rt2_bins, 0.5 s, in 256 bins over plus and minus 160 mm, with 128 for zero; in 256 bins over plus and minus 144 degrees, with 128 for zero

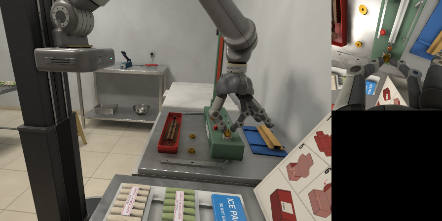R 646 -141 109, 0 -1 -100, 97 24 0, 13, tips 0 -19 175, 30 123 159, 0 17 178, -30 125 156. Base. Camera 499 -794 366, -10 94 -32, 99 11 3

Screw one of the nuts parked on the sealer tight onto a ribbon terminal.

0 128 128 122 128 128 147 234 128 128 128 128 128 128 128 128 128 128 128 128 128 128 128
